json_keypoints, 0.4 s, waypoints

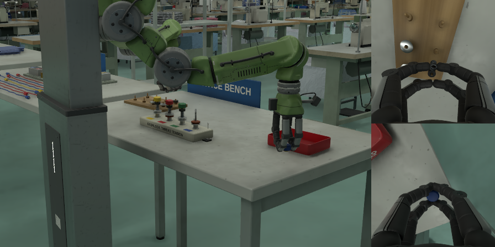R 362 -357 886, 0 -1 -100, -30 -95 1, 0, tips 19 -3 146, 18 3 147, -18 3 146, -18 -3 147. L 470 494 880, 0 -1 -100, 92 40 -1, 9, tips 18 12 130, 18 -12 130, -18 -8 128, -18 8 128. Base. Camera -567 -1415 1313, 49 84 -25, 86 -50 0
{"right": {"points": [362.4, -356.3, 1006.2, 365.3, -347.4, 886.2, 359.3, -366.5, 886.3], "thumb": [19.1, -3.4, 146.5], "index": [18.4, 3.2, 146.5], "middle": [-18.4, 2.8, 146.3], "ring": [-18.4, -3.3, 146.8]}, "left": {"points": [470.5, 495.0, 1000.1, 483.4, 499.2, 880.0, 457.0, 487.9, 880.2], "thumb": [18.4, 12.4, 129.9], "index": [18.4, -12.4, 130.1], "middle": [-18.4, -7.5, 128.4], "ring": [-18.4, 7.6, 128.4]}, "base": [0.0, 0.0, 0.000]}

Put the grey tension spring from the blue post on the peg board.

{"right": {"points": [362.2, -356.5, 1006.3, 365.1, -347.5, 886.3, 359.1, -366.6, 886.4], "thumb": [18.1, -1.0, 145.4], "index": [18.4, -0.4, 144.9], "middle": [-18.4, -0.1, 145.1], "ring": [-18.4, -0.3, 145.5]}, "left": {"points": [471.6, 510.4, 983.3, 480.7, 514.3, 863.3, 462.4, 506.0, 863.3], "thumb": [18.4, 9.8, 128.7], "index": [18.4, -9.2, 128.5], "middle": [-18.4, -7.2, 128.4], "ring": [-18.4, 8.1, 128.3]}, "base": [-0.3, 0.0, 0.000]}
